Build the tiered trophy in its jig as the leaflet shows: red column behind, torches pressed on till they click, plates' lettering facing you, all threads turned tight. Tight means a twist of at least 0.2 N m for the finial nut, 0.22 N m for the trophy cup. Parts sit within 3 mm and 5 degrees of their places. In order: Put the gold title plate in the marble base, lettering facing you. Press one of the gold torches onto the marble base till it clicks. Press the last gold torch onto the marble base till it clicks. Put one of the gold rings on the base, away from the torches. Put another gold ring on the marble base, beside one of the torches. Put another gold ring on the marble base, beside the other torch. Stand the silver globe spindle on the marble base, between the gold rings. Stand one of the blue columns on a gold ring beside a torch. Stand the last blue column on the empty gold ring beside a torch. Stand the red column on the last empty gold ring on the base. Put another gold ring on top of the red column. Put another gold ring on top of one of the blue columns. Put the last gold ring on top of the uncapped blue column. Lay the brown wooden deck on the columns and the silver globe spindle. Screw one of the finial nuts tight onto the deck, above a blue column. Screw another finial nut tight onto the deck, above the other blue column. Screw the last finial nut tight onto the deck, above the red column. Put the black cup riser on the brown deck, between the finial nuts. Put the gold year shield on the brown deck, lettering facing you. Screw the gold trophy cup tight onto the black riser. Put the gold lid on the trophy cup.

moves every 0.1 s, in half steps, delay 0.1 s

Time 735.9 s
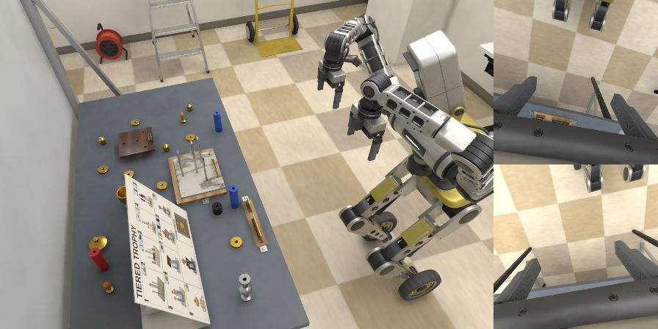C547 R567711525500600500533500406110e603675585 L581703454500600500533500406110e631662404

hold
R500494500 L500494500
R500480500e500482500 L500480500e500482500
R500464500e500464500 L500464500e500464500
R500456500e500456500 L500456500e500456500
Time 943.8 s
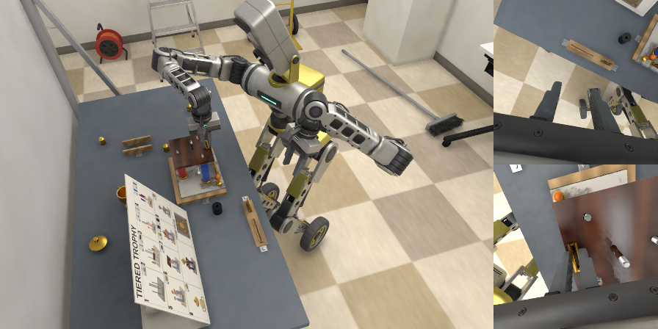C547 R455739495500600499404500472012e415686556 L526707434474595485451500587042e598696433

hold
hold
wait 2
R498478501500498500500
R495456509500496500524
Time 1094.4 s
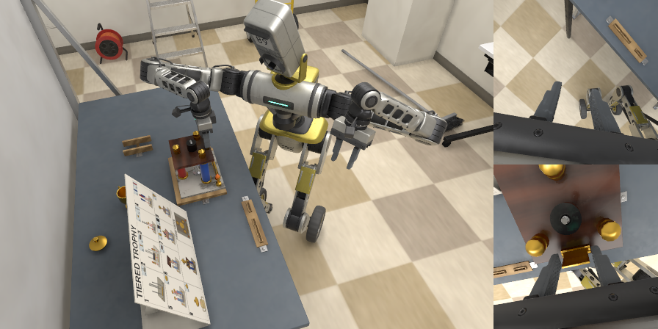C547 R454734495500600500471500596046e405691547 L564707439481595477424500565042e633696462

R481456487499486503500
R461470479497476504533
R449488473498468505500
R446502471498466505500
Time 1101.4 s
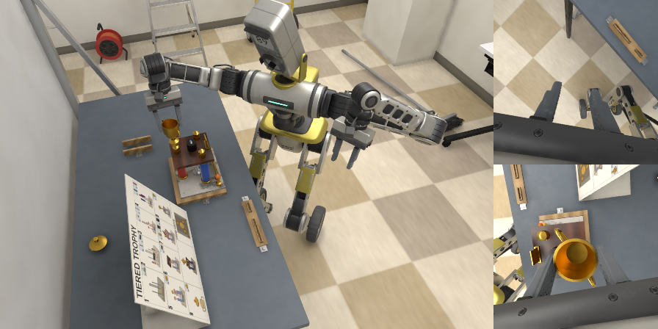C547 R431706485509596475408498462057e404692555 L564707439481595477424500565042e633696462

R554514534501500497500
R531520518
R512518506
R503510501
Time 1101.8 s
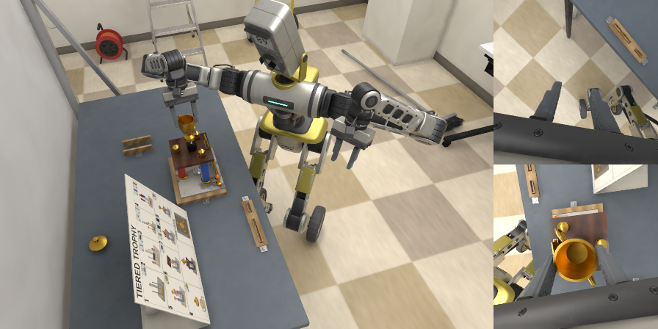C547 R441709491509596475408499462057e404692558 L564707439481595477424500565042e633696462

hold
R500500500
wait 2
R500504500
R499508498
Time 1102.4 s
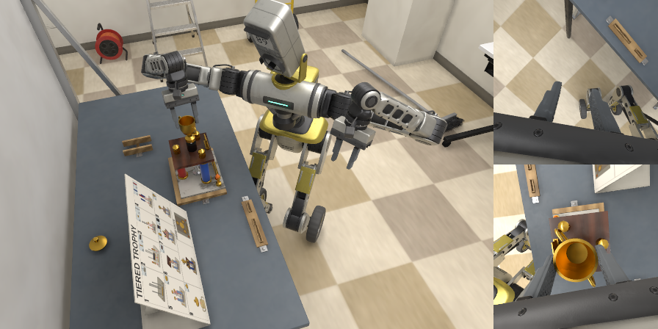C547 R441710491510596475408500462057e404693558 L564707439481595477424500565042e633696462

R499508498
R498508501
R499508503
R500500500500500500500
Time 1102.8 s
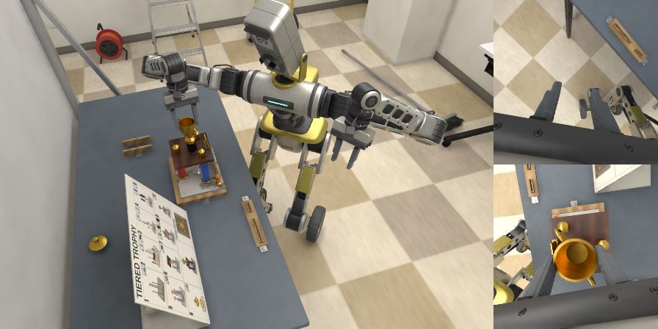C547 R441711491510596475408500462057e404694558 L564707439481595477424500565042e633696462

R500500500
hold
hold
hold
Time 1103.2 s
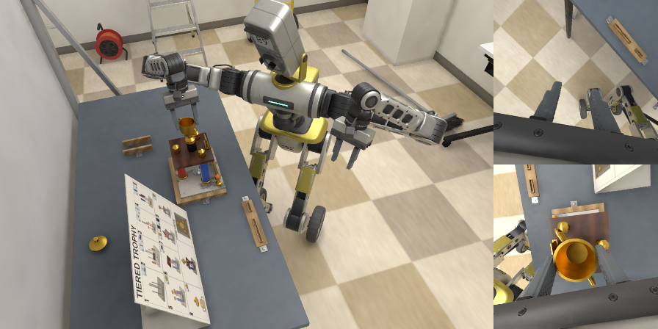C547 R441711491510596475408499462057e404694558 L564707439481595477424500565042e633696462

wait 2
R498500501502500499500
R496502502504502500500
R500502500
R502500499500500500500
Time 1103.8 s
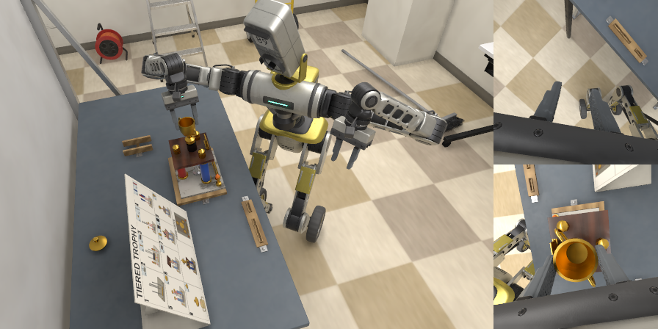C547 R441711491510597476407500463057e404694558 L564707439481595477424500565042e633696462

R502500499
R503500501
hold
R502498504
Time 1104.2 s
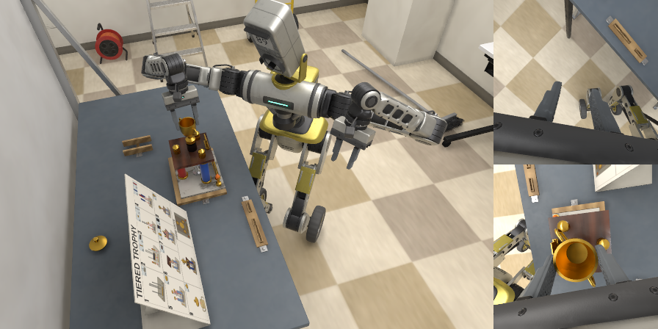C547 R442712491510597476407500462057e404694558 L564707439481595477424500565042e633696462

R499498503
R497500504
R496500502
R497500499
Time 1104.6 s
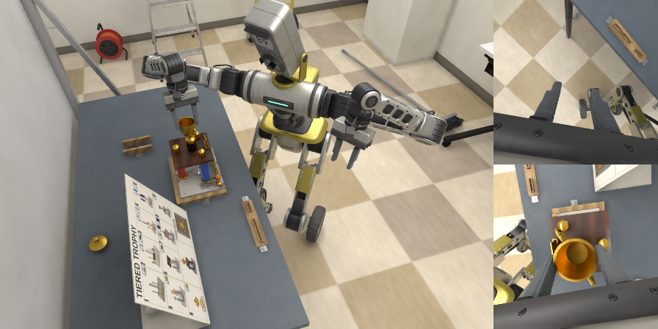C547 R441712491510596475407500462057e404694559 L564707439481595477424500565042e633696462

R499502498
R502502499
hold
hold
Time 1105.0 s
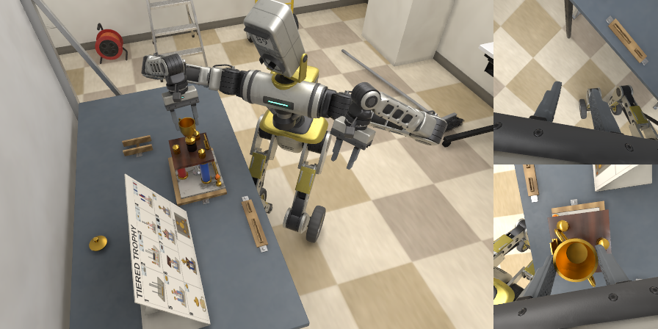C547 R441712491510597476407500462057e404694558 L564707439481595477424500565042e633696462

R500500500
R498502501
R498504501
hold
R500500500
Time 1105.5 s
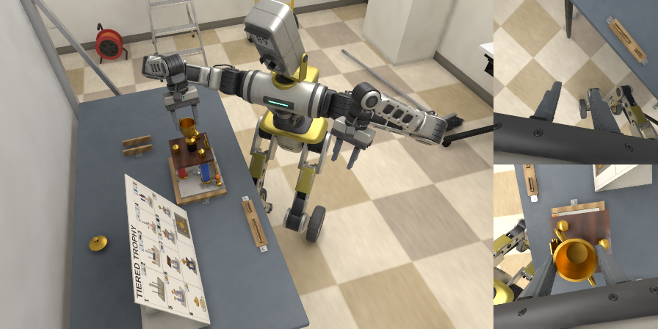C547 R441712491510597476407500462057e403694558 L564707439481595477424500565042e633696462

hold
hold
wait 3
R498500501500500500540
R498500501500500500540
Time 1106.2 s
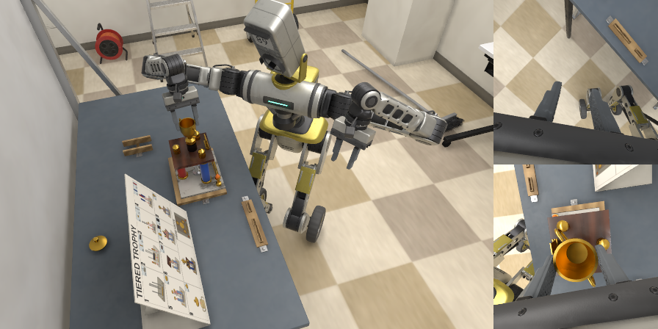C547 R441712491510597476407500462069e403694558 L564707439481595477424500565042e633696462

R500500500502500499540
R500500500502500499513
R500500500500500500500
hold
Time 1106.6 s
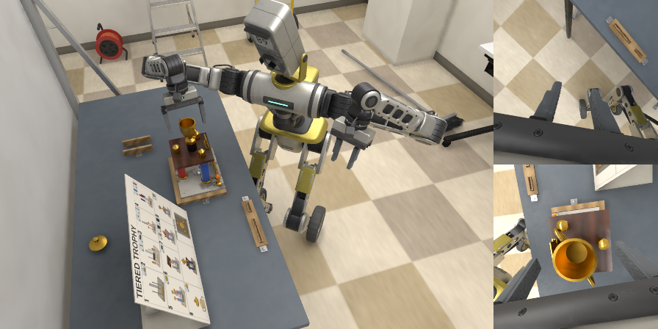C547 R441712491510597477407500462110e403694558 L564707439481595477424500565042e633696462

R500500500503500501500
R500500500508500503500
R500502500514500506500
R501502502522500509500
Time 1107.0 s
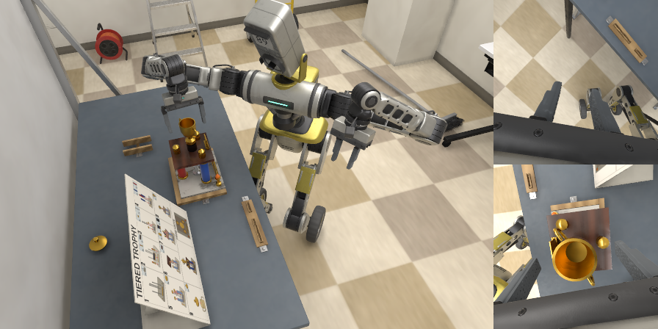C547 R441712491508598482407500462110e404693555 L564707439481595477424500565042e633696462

R501502502525500510500
R498500501520500508500
R498500501514502506500e508480480
R501502502511502504500
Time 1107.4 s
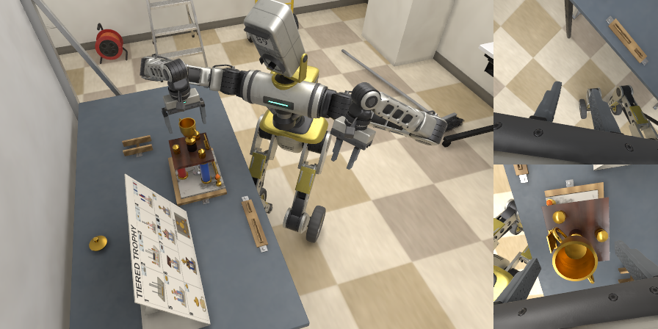C547 R441713491501600497407500463110e405688548 L564707439481595477424500565042e633696462

R501500502508500503500e505486496
hold
hold
hold
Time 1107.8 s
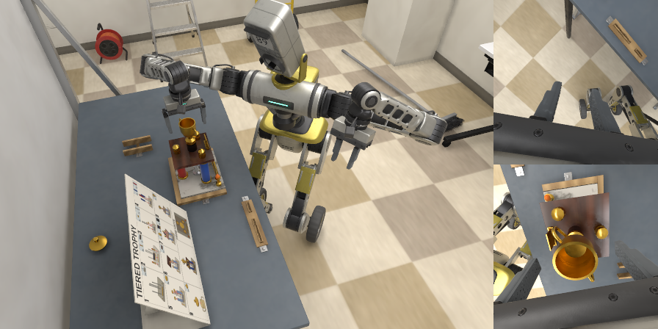C547 R441713492500600501407500463110e406686547 L564707439481595477424500565042e633696462

R500502500500478500500e501494506
R500500500500452500500
R500500500499428498500e502496504
R499500498499408498500e501494506
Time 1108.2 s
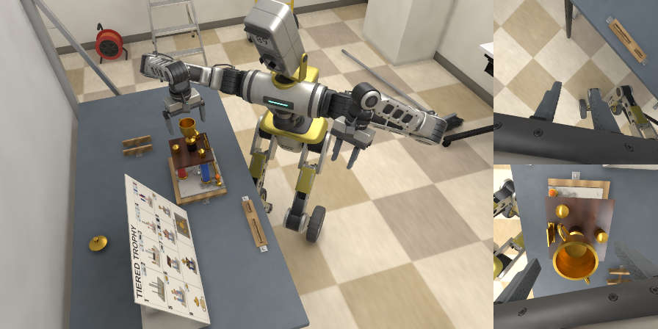C547 R441713492500600501419500441110e406686548 L564707439481595477424500565042e633695462

R500500500500398500500
R500500500500396500500e499502498
R500500500500396500500e502496504
R500500500499398498500
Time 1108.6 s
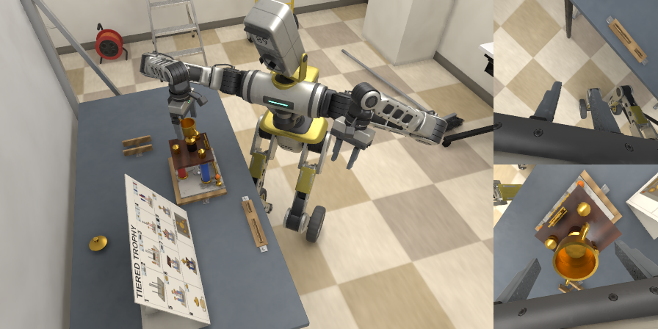C547 R441713492500600501482501402110e406686548 L564707439481595477424500565042e633695462

R500500500499398498500e498504501
R498500501500396500500e502494504
R500500500500396500500
R500500500500396500500
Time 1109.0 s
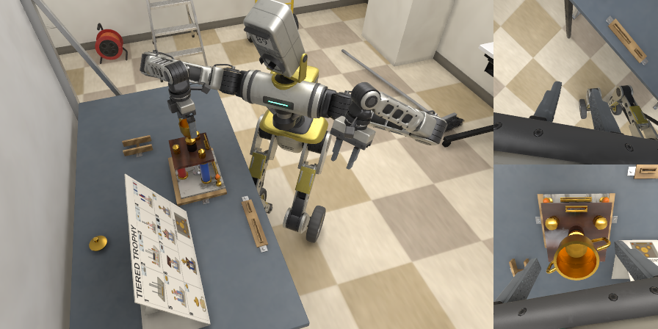C547 R441713492500600500557500418110e406685549 L564707439481595477424500565042e633695462

R500500500500396500500e501498502
R500500500500398500500
R500500500500398500500e499502498
R500502500500400500500
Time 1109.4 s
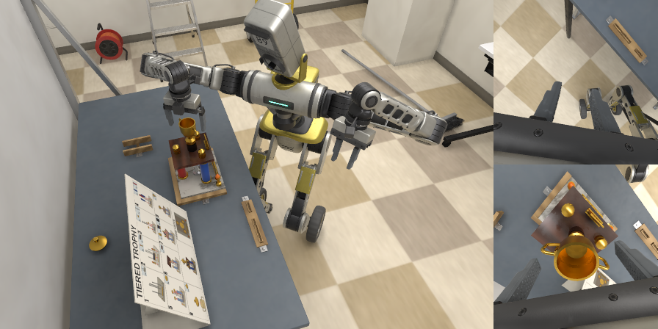C547 R441713492500600500600500492110e406686548 L564707439481595477424500565042e633696462

R500500500500418500500
R500500500500442500500
R500500500500470500500
R500500500500490500500
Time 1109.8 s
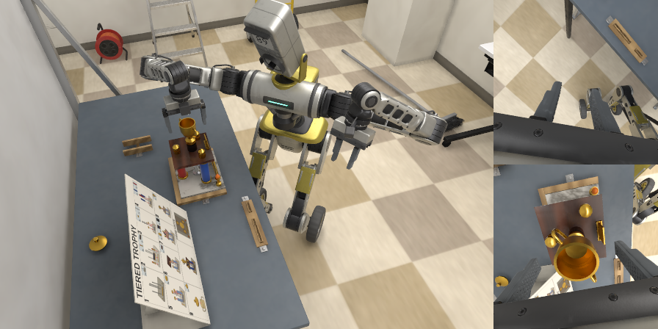C547 R441713492500600500593500536110e406688547 L564707439481595477424500565042e633696462

hold
R500500500500500500460
R500500500500500500460
R500500500500500500460
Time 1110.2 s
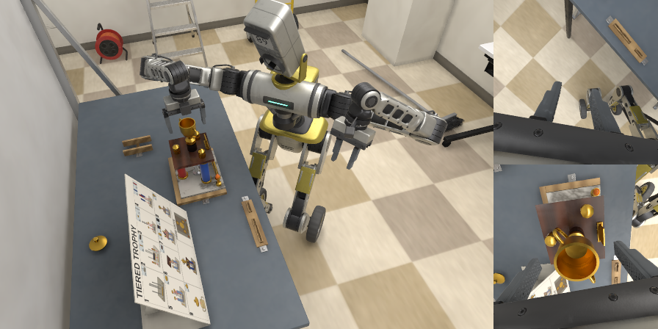C547 R441713492500600500593500537092e406688547 L564707439481595477424500565042e633696462

R500500500500500500460
R500500500500500500460
R497500499500502500490
R498500501500508500490
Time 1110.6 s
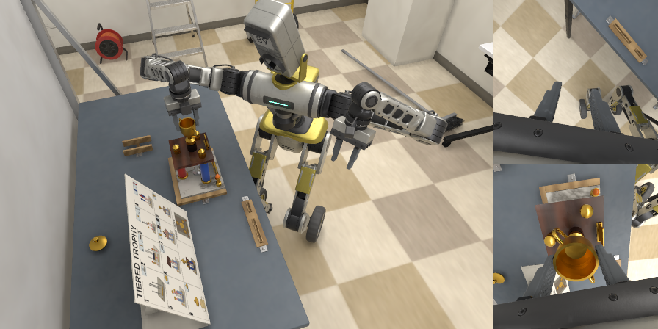C547 R441713492500600500593500538057e406688547 L564707439481595477424500565042e633696462

R497500499500544500490e503488507
R497500499500584500500
R497500499500604500500
R497500499500610500500
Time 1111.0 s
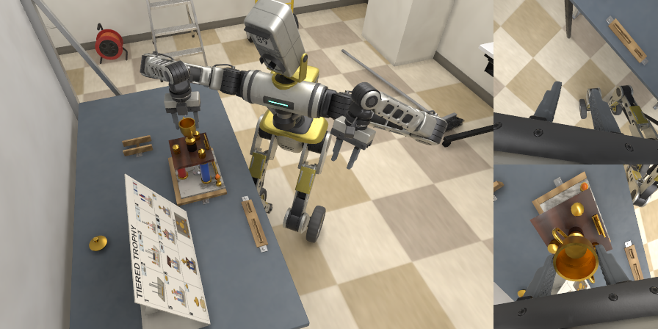C547 R441713492500600500599500486057e406686548 L564707439481595477424500565042e633696462

R497500499500612500500e504486509
R497500499500612500500
R497500499500612500500
R496500500501612502500e504486509
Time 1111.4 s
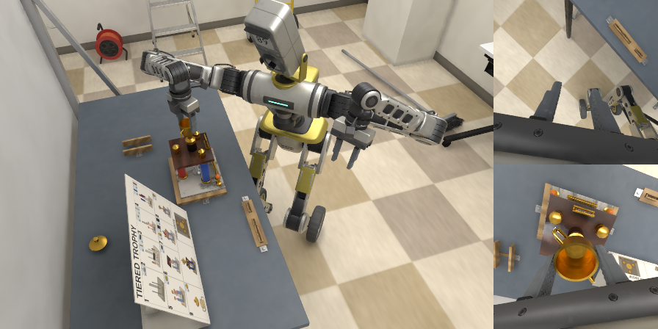C547 R441713492500600500556500417057e407684550 L564707439481595477424500565042e633696462

R496500500501612502500
R496500500501612502500
R496500502503612501500e506486508
R496500502503612501500
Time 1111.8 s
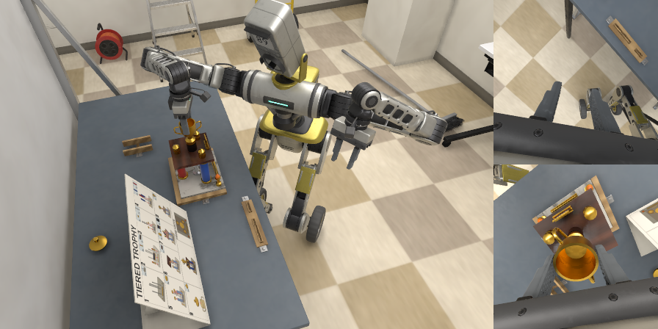C547 R441713492500600500487500401057e407682551 L564707439481595477424500565042e633695462

R496500502503612501500
R496500502503612501500e506484508
R496500502502612499500
R496500502502612499500
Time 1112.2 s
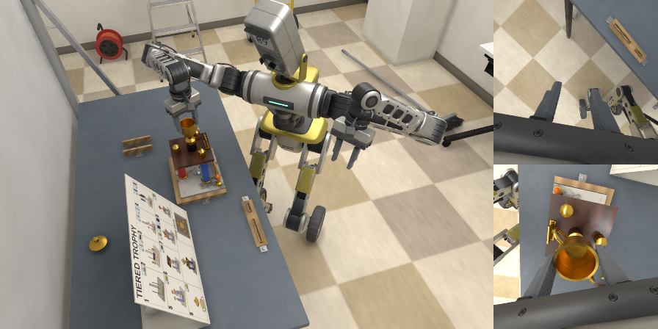C547 R441713491500600500412500452057e409678553 L564707439481595477424500565042e633696462

R496500502502612499500e508484507
R496500502502612499500
R496500502502612499500
R497500504502612499500e509484509
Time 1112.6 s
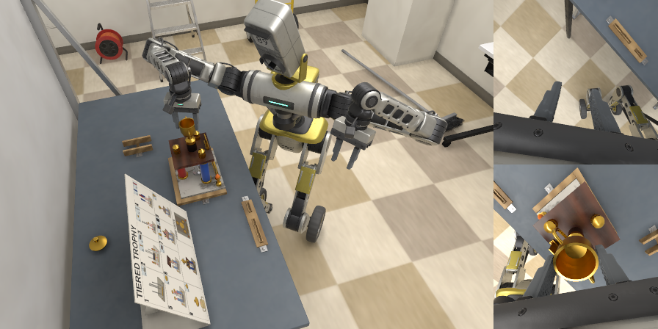C547 R441713491500600500403500523057e410676554 L564707439481595477424500565042e633696462

R499500503502612499500
R499500503502612499500
R498500501502612499500
R498500501502612499500
